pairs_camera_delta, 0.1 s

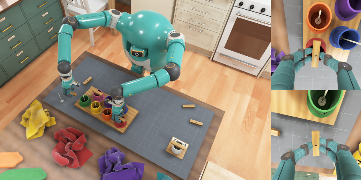R -410 16 1418, -7 59 80, -29 76 -59, 14, tips 0 -16 146, 12 15 147, -12 15 147. L -90 158 1286, 0 62 79, 50 -68 53, 17, tips 0 17 145, 12 -17 147, -12 -17 146. Base. Camera 1207, 1 -61 -79

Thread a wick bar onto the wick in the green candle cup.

R: position x=+30 y=-10 z=-39 rotation rx=-0.5 ry=+4.2 rz=+3.1 grip=-14 thumb thumb_x=+0 thumb_y=+10 thumb_z=-4 index index_x=+0 index_y=-8 index_z=-3 middle middle_x=+0 middle_y=-8 middle_z=-3 | L: position x=+0 y=-8 z=-10 rotation rx=+0.0 ry=+0.0 rz=-0.1 grip=+7 thumb thumb_x=+0 thumb_y=+4 thumb_z=+0 index index_x=+0 index_y=-5 index_z=+0 middle middle_x=+0 middle_y=-5 middle_z=+0 | base forward=+0 left=+0 turn_left=+0.0
